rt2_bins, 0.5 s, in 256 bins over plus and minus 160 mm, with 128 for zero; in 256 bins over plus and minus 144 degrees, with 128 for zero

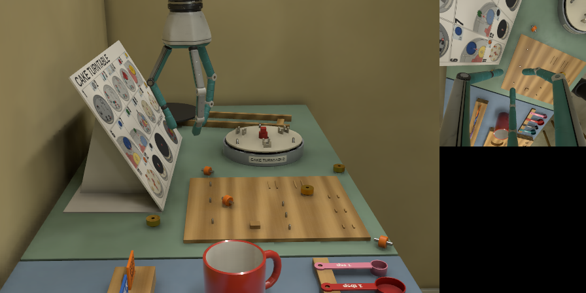R 619 -293 170, -1 1 -100, -86 51 1, 51, tips 0 -32 199, 28 16 200, -28 16 200. Base. Camera 910 558 459, -36 -87 -35, -92 38 -1

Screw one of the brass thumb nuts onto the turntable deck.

0 184 151 81 128 128 129 180 128 128 128 128 128 128 128 128 128 128 128 128
